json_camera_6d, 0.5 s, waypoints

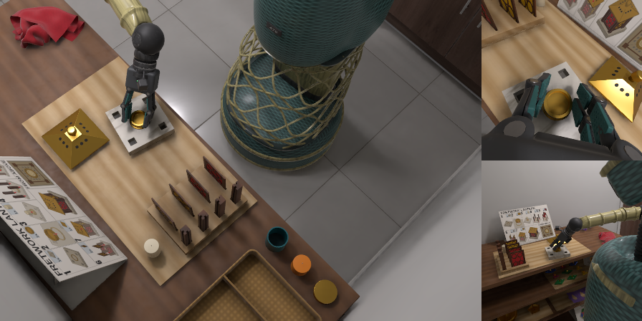R -298 -126 1585, -21 88 44, -97 -25 4, 50. Camera 1506, 6 -38 -92
{"arm": {"position": [-0.298, -0.126, 1.585], "rotation": [-0.148, 0.412, -0.899, -0.967, -0.253, 0.043], "gripper": 0.050}}

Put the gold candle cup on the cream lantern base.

{"arm": {"position": [-0.298, -0.126, 1.585], "rotation": [-0.145, 0.405, -0.903, -0.966, -0.256, 0.041], "gripper": 0.068}}
